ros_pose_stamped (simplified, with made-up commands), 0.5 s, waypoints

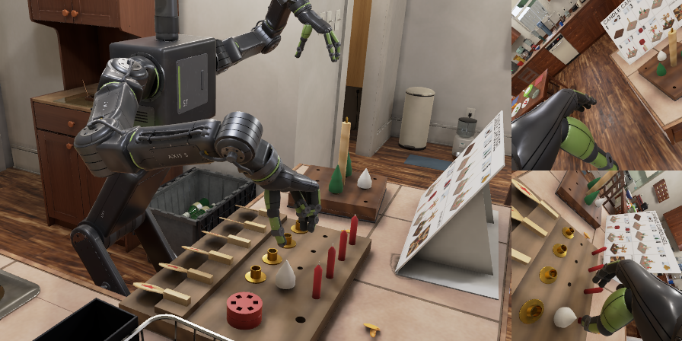R 559 -419 128, 28 -8 -96, 31 95 1, 58, tips 14 10 124, 24 83 125, 7 83 125, -10 40 66, -21 39 60. L 340 339 321, 0 0 -100, -100 0 0, 96, tips 15 12 123, 21 -106 124, 4 -106 125, -13 -107 122, -28 -104 102. Base. Camera 813 -1186 563, -37 85 -37, 91 41 3
right_pose: {position: {x: 0.5594, y: -0.4193, z: 0.1283}, orientation: {x: 0.154, y: 0.977, z: -0.018, w: 0.145}}
right_gripper: {position: 0.0579}
right_thumb: {thumb_x: 0.0144, thumb_y: 0.0101, thumb_z: 0.1242}
right_index: {index_x: 0.0236, index_y: 0.0833, index_z: 0.1253}
right_middle: {middle_x: 0.0067, middle_y: 0.0828, middle_z: 0.1253}
right_ring: {ring_x: -0.0102, ring_y: 0.0404, ring_z: 0.0660}
right_little: {little_x: -0.0210, little_y: 0.0390, little_z: 0.0597}
left_pose: {position: {x: 0.3398, y: 0.3388, z: 0.3211}, orientation: {x: 0.708, y: -0.707, z: -0.001, w: 0.001}}
left_gripper: {position: 0.0960}
left_thumb: {thumb_x: 0.0150, thumb_y: 0.0120, thumb_z: 0.1231}
left_index: {index_x: 0.0211, index_y: -0.1057, index_z: 0.1242}
left_middle: {middle_x: 0.0040, middle_y: -0.1062, middle_z: 0.1253}
left_ring: {ring_x: -0.0125, ring_y: -0.1069, ring_z: 0.1215}
left_little: {little_x: -0.0281, little_y: -0.1044, little_z: 0.1022}
base: {forward: 0.0000, left: 0.0000, turn_left: 0.000}

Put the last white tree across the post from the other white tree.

right_pose: {position: {x: 0.5564, y: -0.4541, z: 0.1047}, orientation: {x: 0.153, y: 0.976, z: -0.021, w: 0.156}}
right_gripper: {position: 0.0580}
right_thumb: {thumb_x: 0.0145, thumb_y: 0.0102, thumb_z: 0.1243}
right_ring: {ring_x: -0.0102, ring_y: 0.0403, ring_z: 0.0661}
right_little: {little_x: -0.0214, little_y: 0.0390, little_z: 0.0590}
left_pose: {position: {x: 0.3402, y: 0.3387, z: 0.3211}, orientation: {x: 0.708, y: -0.707, z: -0.001, w: 0.001}}
